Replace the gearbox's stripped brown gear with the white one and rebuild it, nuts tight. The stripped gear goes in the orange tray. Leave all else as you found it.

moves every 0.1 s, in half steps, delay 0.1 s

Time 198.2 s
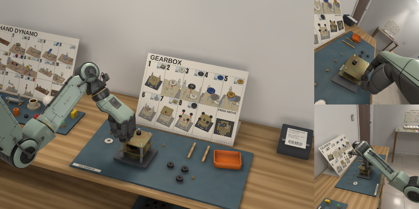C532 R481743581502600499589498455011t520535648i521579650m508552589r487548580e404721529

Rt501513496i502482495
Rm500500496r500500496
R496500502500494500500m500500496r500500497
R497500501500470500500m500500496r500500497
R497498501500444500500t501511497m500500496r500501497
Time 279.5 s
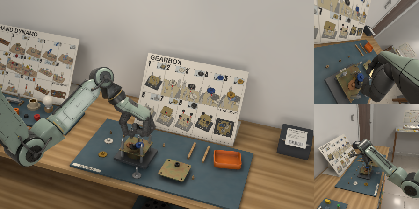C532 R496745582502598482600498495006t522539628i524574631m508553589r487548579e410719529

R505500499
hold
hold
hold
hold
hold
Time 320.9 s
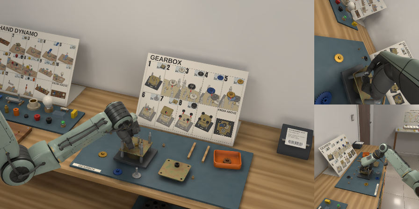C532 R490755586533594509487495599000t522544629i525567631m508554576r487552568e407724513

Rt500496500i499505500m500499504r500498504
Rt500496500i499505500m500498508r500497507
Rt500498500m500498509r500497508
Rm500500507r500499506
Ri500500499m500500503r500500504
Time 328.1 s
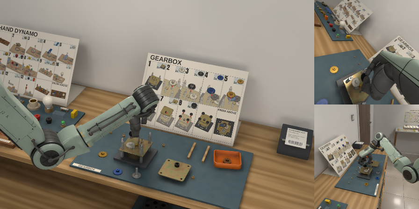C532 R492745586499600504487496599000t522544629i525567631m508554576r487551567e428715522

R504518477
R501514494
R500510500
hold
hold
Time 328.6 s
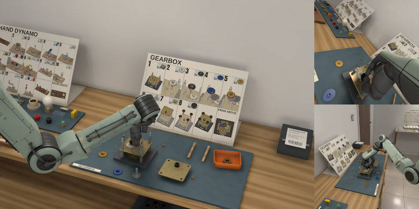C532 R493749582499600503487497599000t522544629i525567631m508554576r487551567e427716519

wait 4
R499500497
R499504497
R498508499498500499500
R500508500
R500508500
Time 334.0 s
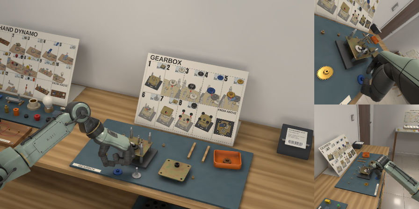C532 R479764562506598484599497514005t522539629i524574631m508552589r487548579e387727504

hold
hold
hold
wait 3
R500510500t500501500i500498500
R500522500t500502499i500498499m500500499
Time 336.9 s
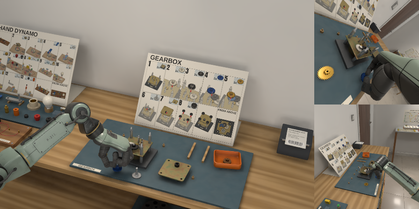C532 R479764562506598483599497513000t522543629i525567631m508553579r487549571e387727504

R502490501m500501498r500501498
hold
Rm500501499r500502499
hold
hold
R503492502500502500500
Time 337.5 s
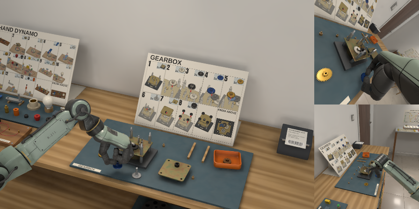C532 R479762562506598483599497513000t522543629i525567631m508554576r487552568e388727505

R508480510500504500500
R520460521500508500500
R529444529500510500500
R535440535500512500500
R541442541500512500500
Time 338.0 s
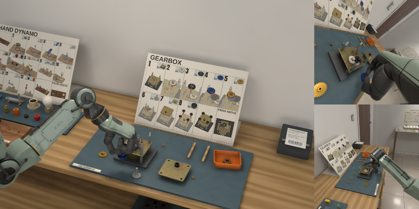C532 R484752567505598483600496506000t522543629i525567631m508554576r487552568e394726511

R546456548500512500500
R549472550500514500500
R542492543500512500500
R530510532500506500500
R518518517501504498500
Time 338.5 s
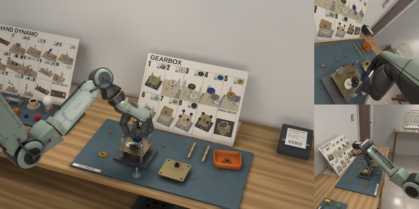C532 R496744579502598483600497494000t522543629i525567631m508554576r487552568e409720528

R508516507501502498500
R502510501
hold
hold
hold
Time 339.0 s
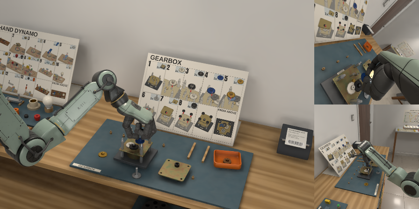C532 R498747581502598483600496493000t522543629i525567631m508554576r487552568e410719529

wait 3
R499502502
R498506503
R498508503
R499508502
R500510500
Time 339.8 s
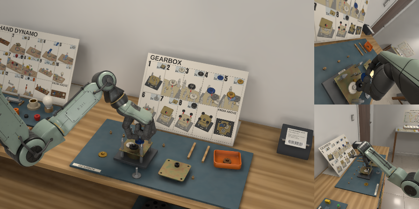C532 R498749581502598483600496493000t522543629i525567631m508554576r487552568e410720529

R500510500
R500510500
R500510500
R500510500
R500510500
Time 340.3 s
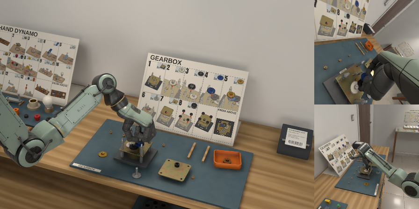C532 R498751581502598483600496493000t522543629i525567631m508554576r487552568e410720529

R498508499
hold
hold
hold
Rt501503499i501497499
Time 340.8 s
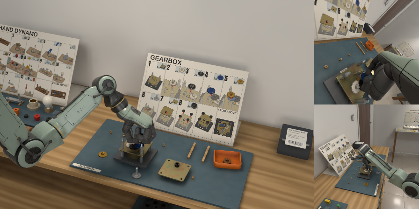C532 R498753581502598483600496493000t522544629i525567631m508554576r487552568e409720528

Rt500499500i500499500
Ri500501500
R500500500
Rt500498500i500502500
Rt500498500
Rt500496500i499505500m500499505r500498504
Rt500498500m500499507r500499506
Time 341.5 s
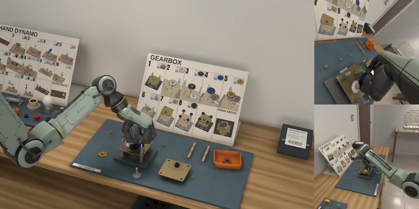C532 R498753581502598483600496493001t522541629i525569631m508554576r487552568e409720528

Rm500500507r500499506
Rm500500507r500499506
R500494500m500499506r500498505
R500486500m500500503r500498504
R497476501500498500500t500499500i500501499m500500502r500499503
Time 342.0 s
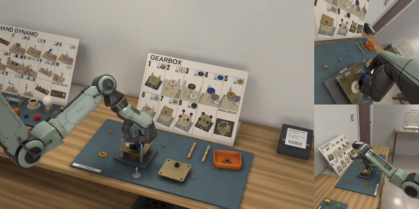C532 R498752581502598483600496493004t522539629i524573631m508552588r487549578e409720528

R492468502500496500500
R479468504500492500500i500501500
R465478505500486500500
R448490506500480500500m500500501
R432500509499474502500
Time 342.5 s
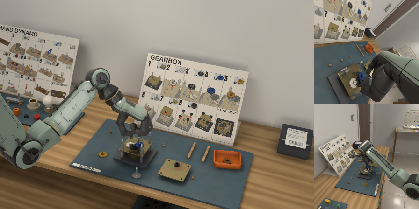C532 R493745582504598483600496500005t522539629i524574631m508553589r487548580e408721528

R425512509499470502500
R424528511500468500500
R429536509500470500500
R440532506500474500500
R456528507501480503500
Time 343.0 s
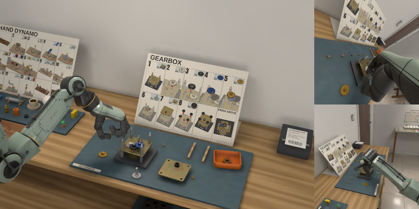C532 R472751585509598484595496530006t522538629i524574631m508553590r487548580e395726516

R472526504501488503500
R480532502500488500500
R483544501500482500500
R485542502502482501500
R488532500502486501500
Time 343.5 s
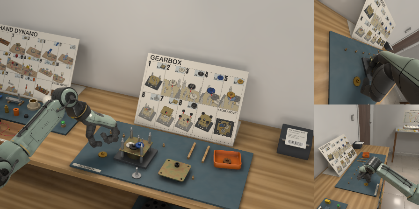C532 R465760586511598486589496545006t522538629i524574631m508553590r487548580e389727508

R493518500500492500500
R497508501
hold
hold
hold
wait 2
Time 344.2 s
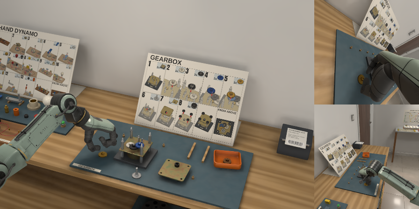C532 R464764587512598486587496549006t522538629i524574631m508553590r487548580e387727505

hold
R498510499i500499500
R498520499t500503499i500497499m500500498r500500499
R500522500t500501500i500499500m499500500r500501500
R500520500t500501500i500499500r500501500
Rt501503499i501497499m500500499r500500498
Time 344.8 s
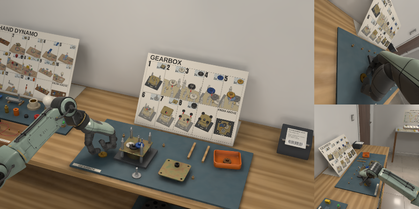C532 R464768586512598486587497549003t522540628i524573630m508553589r487549579e386727505

Rt500499500i500499500m500500501r500499500
R500500500t500500501m500500501
Rt500502501i500498501
Rt500504500i500495500
Rt500505500
Rt500504500i501495500
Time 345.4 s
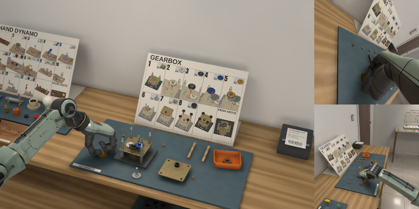C532 R464769586512598487587496549000t522543629i524569631m508552590r487548579e386727505

Rt500499500i500499500
Rt500501498i500497498m500500499
Rt501503497i501496497m500500496r500501497
Rt501506497i501495497r500500496
R500498500m500500496
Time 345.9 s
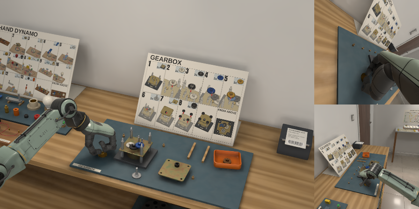C532 R464769586512598487587496549000t522543628i525567631m508552588r487548579e386727505

R500494500m500500496r500500497
R500488500i501494497m500500496r500500497
R500482500m500500496r500500497
R500480500m500500496r500501497
R500478500m500500496r500501497
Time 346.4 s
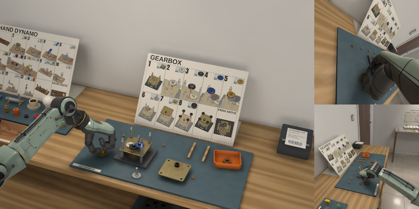C532 R464766586512598486587496549000t522543629i525567631m508553581r487548573e386727505

R500480500
R500484500m500501497r500501497
R500490500
hold
Rr499502499
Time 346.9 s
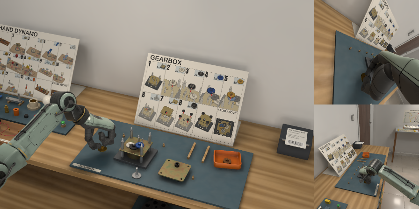C532 R464762586512598487587496549000t522543629i525567631m508554576r487550568e387727506

hold
hold
R505492499500496500500
R512480500500490500500
R523460500500484500500
R537446501500476500500
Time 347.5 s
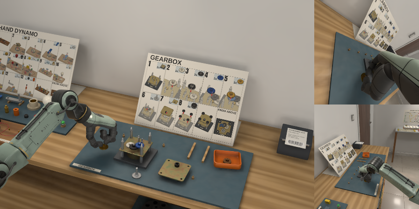C532 R465758586512598487584496554000t522543629i525567631m508554576r486552567e387727506

R553434501500470500500
R562432502500468500500
R562448502500470500500
R557470501500474500500
R560490501500476500500
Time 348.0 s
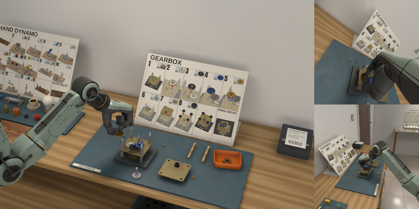C532 R481743587515598491566497575000t522543629i525567631m508554576r486552567e397726514

R566504502500476500500
R571512502500474500500
R566514502501474498500
R546514501503484499500
R523510500502494501500
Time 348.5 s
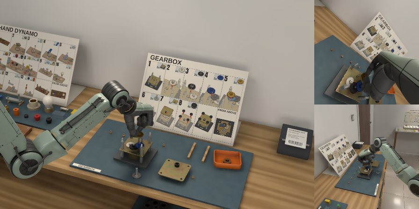C532 R499745587517598495547497588000t522543629i525567631m508554576r486552567e411722518

R507504500500498500500
hold
hold
hold
hold
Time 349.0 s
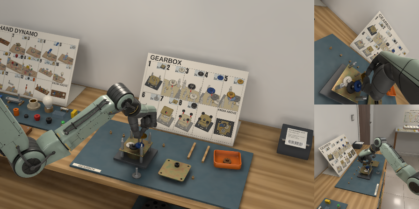C532 R501746587517598495545496589000t522543629i525567631m508554576r486552567e413721519

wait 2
R498502499
R499506497
R499508497
R500508500
R500510500
